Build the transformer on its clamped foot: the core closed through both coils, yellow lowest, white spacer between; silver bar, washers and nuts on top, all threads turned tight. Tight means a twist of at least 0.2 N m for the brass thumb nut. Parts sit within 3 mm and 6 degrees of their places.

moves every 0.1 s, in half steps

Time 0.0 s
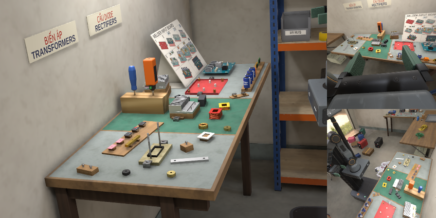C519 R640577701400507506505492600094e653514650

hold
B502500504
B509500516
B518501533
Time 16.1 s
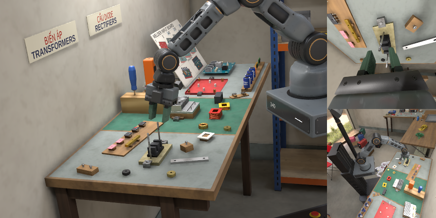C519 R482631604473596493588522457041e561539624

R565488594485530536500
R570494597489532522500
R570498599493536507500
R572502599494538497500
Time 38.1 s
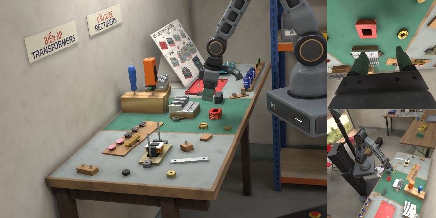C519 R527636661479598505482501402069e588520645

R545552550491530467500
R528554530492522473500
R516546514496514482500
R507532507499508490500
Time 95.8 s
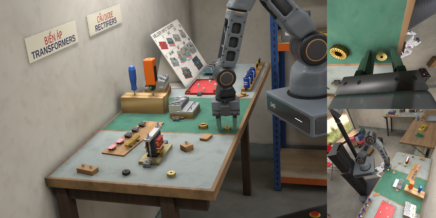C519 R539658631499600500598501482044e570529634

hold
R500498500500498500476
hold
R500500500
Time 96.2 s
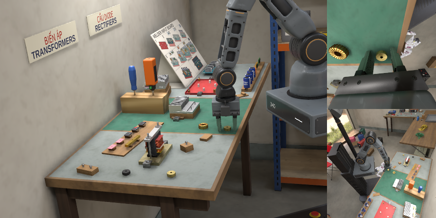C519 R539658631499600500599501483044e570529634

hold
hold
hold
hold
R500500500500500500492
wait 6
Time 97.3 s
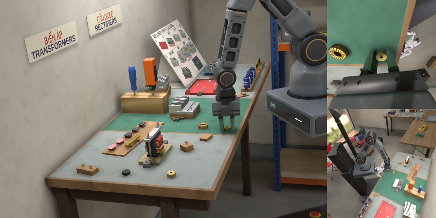C519 R539658631499600500599501483026e570529634

R500476500500498500500
R498450500500492502500
R490420497500478512500
R479406493499462522500
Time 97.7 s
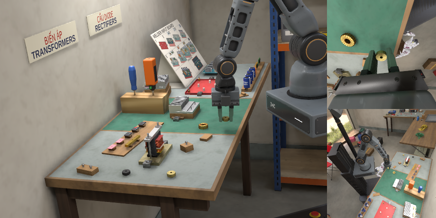C519 R538646630494600500600506494026e579524635

R466406485500454532500
R453420478503450538500
R438438472505448538500
R427450468509446533500
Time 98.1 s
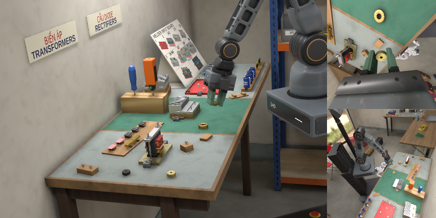C519 R527630626469595496590531531026e595517636

R420462464513444524500
R416472461517440518500
R414482459520438513500
R413488457522438511500
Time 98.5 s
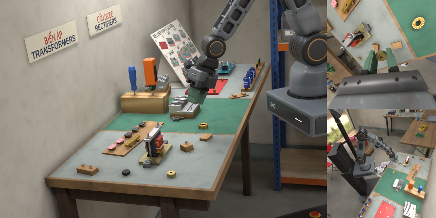C519 R512625619461592492568534565026e589519634

R411492456523440505500
R411496456524440497500
R413502457522444485500
R420506460523450473500
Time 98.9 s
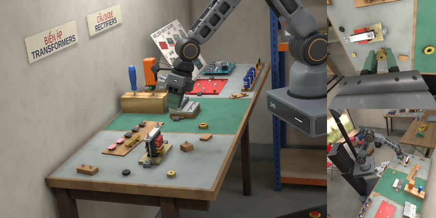C519 R493624610467594492534520592026e575526629

R431510465519458465500
R442512472515468466500
R459518479510478468500
R472522488509484475500
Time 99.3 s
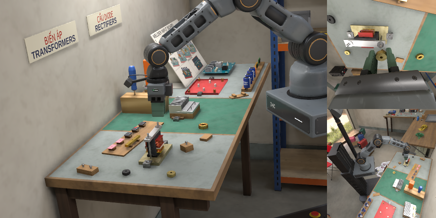C519 R480628604496600499511502599026e558542624

R487522494504492485500
R496520499
hold
hold
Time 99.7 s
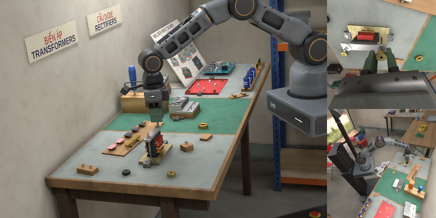C519 R479631603500600500509500600026e554548622

hold
R500500500
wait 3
R500500500
R500504500500500498500
R500508500
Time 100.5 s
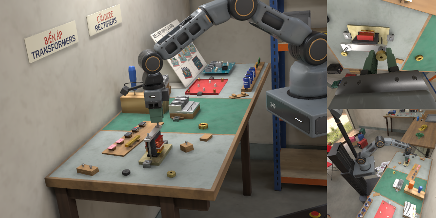C519 R479632603501600500509500600026e554548622

R500508500
R500506500
R500508500
R500512500
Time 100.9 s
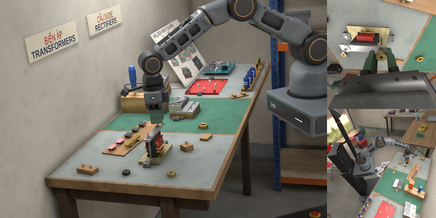C519 R479632603501600499509500600026e553548622

R500516500
R500520500
R500500500
hold
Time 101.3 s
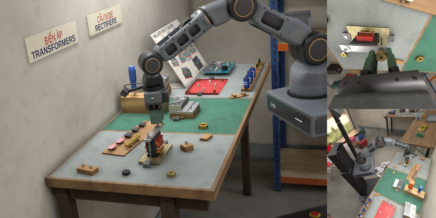C519 R479632603501600500509500600026e553548622

hold
hold
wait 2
R500500502
R500500502501500504500
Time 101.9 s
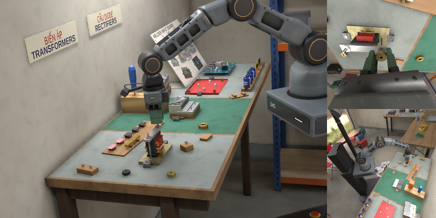C519 R479633603501600500509500600026e553548622

R501500504
R500500502
hold
hold
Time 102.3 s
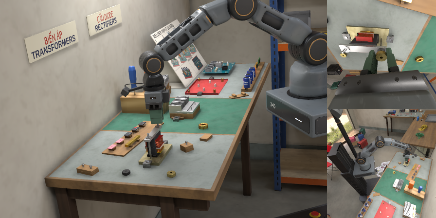C519 R479633604499600500509500600026e554548623

R500500498
hold
hold
R502500502
R502502502
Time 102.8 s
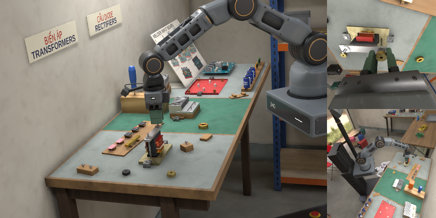C519 R479633603499600500509500600026e554548623

R500504500
R498506500
R498508500
R500508500
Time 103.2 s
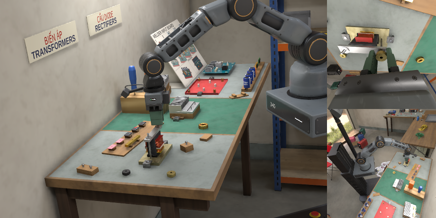C519 R479634603499600500509500600026e553548622

R500508500
R500506500
hold
hold
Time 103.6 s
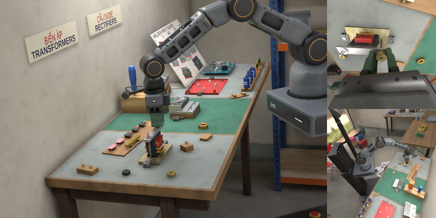C519 R479635603499600500509500600026e553549622

R500500500500546502490
R498500500500592502500
R500500500498612500500
R500500500498612500500
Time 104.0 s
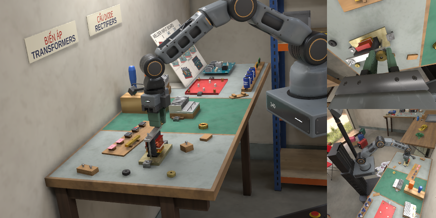C519 R479635603499600500557501582026e553549622

R500500502498614500500
R500500502498614500500
R500500502498616500500
R500500502498616500500
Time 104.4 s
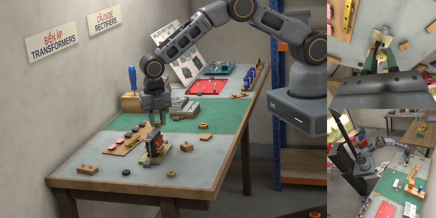C519 R479635603499600500599501513026e553549622

R500500502498614500500
R500500502498614500500
R500500502498614500500
R502500502498614500500
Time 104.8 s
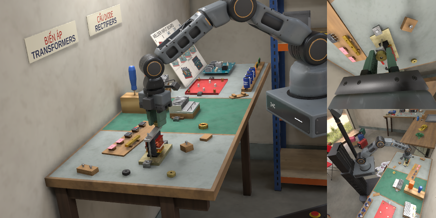C519 R479635603499600500577501436026e553549622

R502500502498614500500
R502500502498616500500
R502500502498616500500
R502500502498614500500
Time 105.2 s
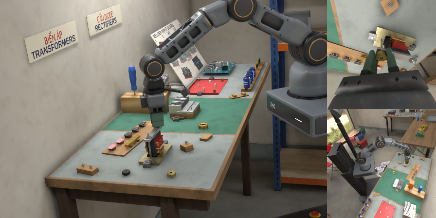C519 R479635603498600501504501400026e553549622

R502500502498614500500
R502500500496614501500
R502500500496614501500
R502500500496614501500
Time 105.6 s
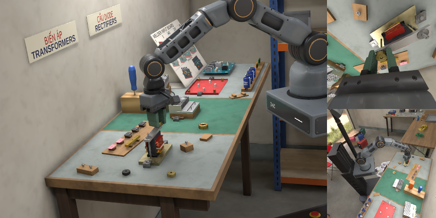C519 R479635604498600501429499430026e553549622

R502500500498614500500
R502500500498614500500
R502500500496614501500
R500500500496608501523
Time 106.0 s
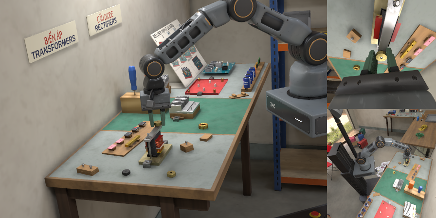C519 R479635604499600500400499504026e553549622

R500500500498572500500
R500500498500524500500
R498500498500462500500
R498500500500414500500
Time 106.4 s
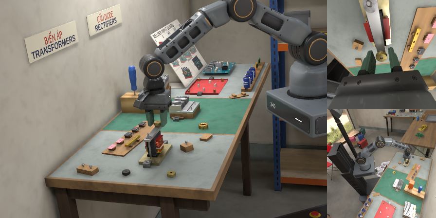C519 R479635603499600500403499525039e553549622

R500500500502390500500
R502500500502386500500
R500500500502384500500
R500500500500384500500
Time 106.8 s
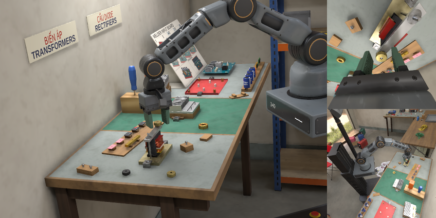C519 R479635603499600500415499447049e553549622

R500500500500384500500
R500500500502386500500
R500500500502386500500
R500500500502386500500
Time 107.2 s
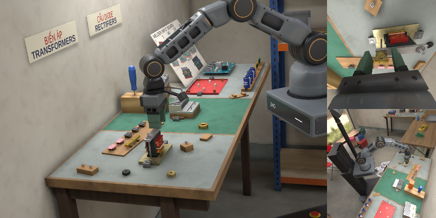C519 R479635603499600500473500404049e553549622

R500500500502384500500
R500500500502384500500
R500500500500386500500
R500500500500386500500
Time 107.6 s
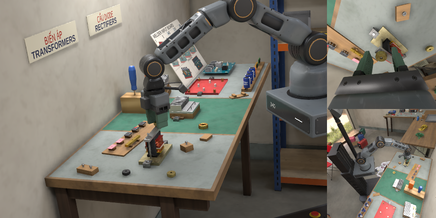C519 R479636603499600500562501421049e553549622

R500498502502386500500
R500500500502384500500
R500500500502384500500
R500500500502386500500
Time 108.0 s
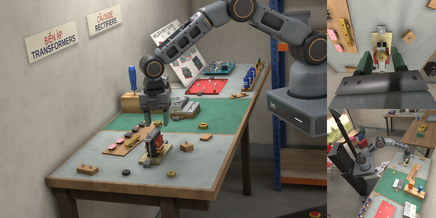C519 R479636603499600500598501483049e553549622

R500500500502386500500
R500500500500384500470
R500500500500384500500
R500500500502394500500
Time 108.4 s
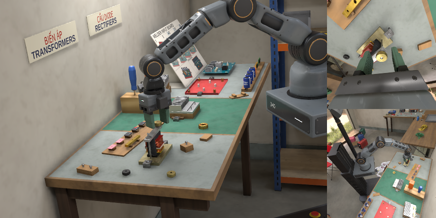C519 R479636603499600500572501569049e553549622

R500500500502432500500
R500500500500474500500
hold
hold
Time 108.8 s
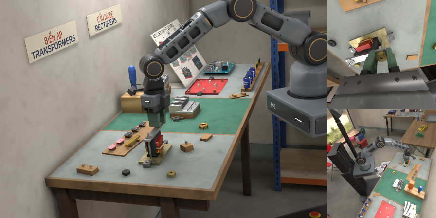C519 R479636603499600500548500588027e553549622

hold
hold
R500500500500546500490
R500500500498592500500
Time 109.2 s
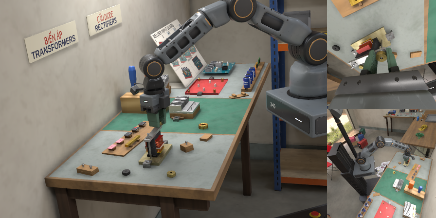C519 R479636603499600500566500575026e553549622

R500500500498612500500
R500500500498614500500
R500500500498614500500
R500500500498614500500
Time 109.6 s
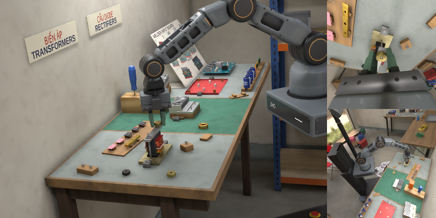C519 R479636603499600500600501503026e553549622

R500498500498614500500
R500498500500614500500
R500498500500616500500
R500498500498616500500
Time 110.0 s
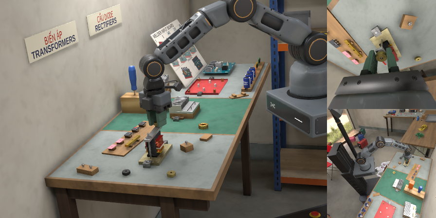C519 R479636603499600500569501428026e553549622

R498498500498614502500
R498498500498614500500
R500498500498614500500
R500498500498614500500
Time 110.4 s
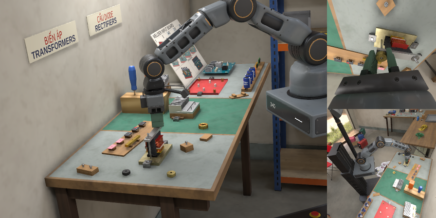C519 R479636603499600500494500400026e553549622

R500498500498614500500
R500498500498616500500
R498498500498616502500
R498498500498614502500
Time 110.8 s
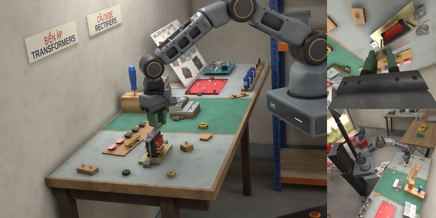C519 R479636603499600501422500438026e553549622

R498498500498614502500
R500498500498614500500
R500498500498614502500
R500498500498614502500
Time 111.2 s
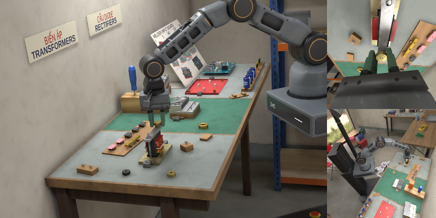C519 R479636603499600501401499515026e553549622

R500498500498614502500
R500498500498608500522
R500498500498572500500
R500500500500524500500
